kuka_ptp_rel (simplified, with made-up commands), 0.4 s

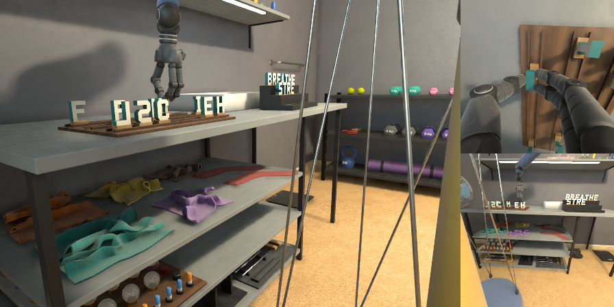R joints 82 21 -113 90 -61 -14 -26, 779 -46 882, 12 0 -99, -99 -8 -12, 15, tips 0 -33 177, 15 5 176, -15 5 176. Torso joints 911. Base. Camera -118 645 906, 64 -74 -21, -76 -65 -2

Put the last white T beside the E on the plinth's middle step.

GRIP(9.9)
SET_thumb({thumb_x 0.0, thumb_y 2.4, thumb_z -0.9})
SET_index({index_x 0.0, index_y -2.3, index_z -3.1})
SET_middle({middle_x 0.0, middle_y -1.6, middle_z -2.3})
